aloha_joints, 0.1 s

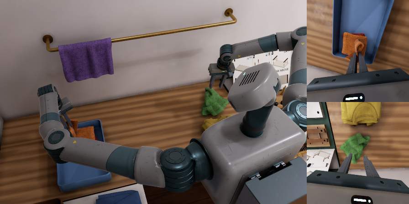R joints 104 49 -124 106 -95 62 -103, 615 -323 983, 14 -2 -99, 34 94 3, 46. L joints 75 50 -79 56 91 -82 15, 710 505 954, 2 -15 -99, -17 97 -15, 7. Torso joints 808. Base. Camera -296 489 2099, 62 -29 -73, -42 -91 0
[1.310, 0.867, -1.382, 0.983, 1.582, -1.427, 0.260, 0.06, 1.820, 0.859, -2.161, 1.855, -1.664, 1.078, -1.791, 0.36, 0.808, 0.000, 0.000, 0.000]

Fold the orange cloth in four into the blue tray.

[1.345, 0.791, -1.459, 1.025, 1.439, -1.453, 0.371, 0.05, 1.820, 0.860, -2.161, 1.856, -1.664, 1.078, -1.791, 0.36, 0.808, 0.000, 0.000, 0.000]
